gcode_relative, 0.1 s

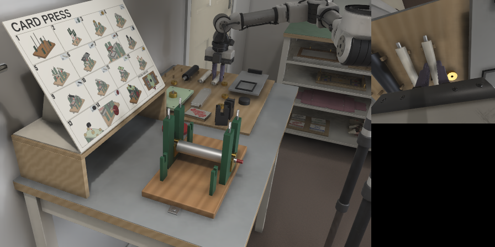R 712 -222 23, 0 0 -100, -100 1 0, 19. Base. Camera 357 1095 550, 30 -82 -48, -93 -37 4

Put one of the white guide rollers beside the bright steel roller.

G91 G1 X0.0 Y0.0 Z5.4 A0.0 B0.0 C0.0 S7.8
